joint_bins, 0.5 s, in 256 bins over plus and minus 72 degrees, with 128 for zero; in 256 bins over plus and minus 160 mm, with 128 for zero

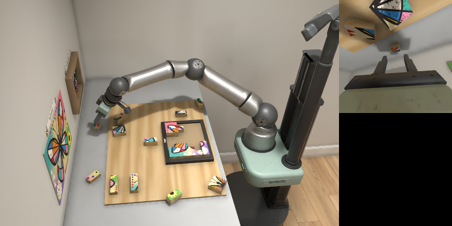R joints 32 62 74 63 -83 71 -125, 788 -61 73, 47 -21 -86, 40 92 0, 47. Torso joints 307. Base. Camera 597 1153 1066, -8 -77 -63, -100 10 1

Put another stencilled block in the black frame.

127 132 127 125 125 124 124 109 129 128 128 128
